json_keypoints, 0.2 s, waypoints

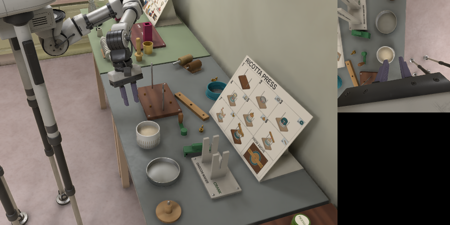R 367 -434 219, 1 -30 -95, -100 2 -2, 28. Base. Camera -62 -1362 989, 42 65 -63, 85 -53 0
{"arm": {"points": [365.5, -398.5, 333.3, 391.0, -434.8, 219.2, 342.8, -434.0, 218.4]}, "base": [0.0, 0.0, 0.000]}

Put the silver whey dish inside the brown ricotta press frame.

{"arm": {"points": [344.1, -442.5, 300.8, 375.1, -481.0, 188.8, 326.9, -487.9, 188.4]}, "base": [0.0, -0.1, 0.000]}
